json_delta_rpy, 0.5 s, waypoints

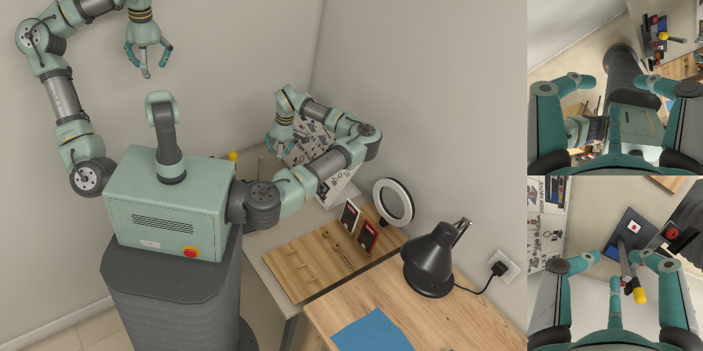R 463 -216 305, -1 3 -100, -57 82 3, 46, tips 0 -32 147, 27 15 146, -27 16 147. L 362 173 651, -1 0 -100, 69 -72 -1, 59, tips 0 38 139, 32 -19 139, -32 -19 139. Base. Camera -613 -287 1340, 68 7 -73, 17 -98 6

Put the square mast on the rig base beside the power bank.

{"right": {"position": {"x": -3.2, "y": -210.7, "z": 2.3}, "rotation": {"roll": -0.9, "pitch": 0.0, "yaw": 2.3}, "thumb": {"thumb_x": 0.0, "thumb_y": -0.3, "thumb_z": 0.0}, "index": {"index_x": 0.7, "index_y": 0.5, "index_z": 0.3}, "middle": {"middle_x": -0.4, "middle_y": 0.3, "middle_z": 0.0}}, "left": {"position": {"x": -0.1, "y": -2.1, "z": 0.3}, "thumb": {"thumb_x": 0.0, "thumb_y": 0.1, "thumb_z": 0.2}, "index": {"index_x": 0.3, "index_y": -0.1, "index_z": 0.1}, "middle": {"middle_x": 0.2, "middle_y": -0.2, "middle_z": 0.1}}, "base": {"forward": -0.1, "left": 0.0, "turn_left": 0.0}}
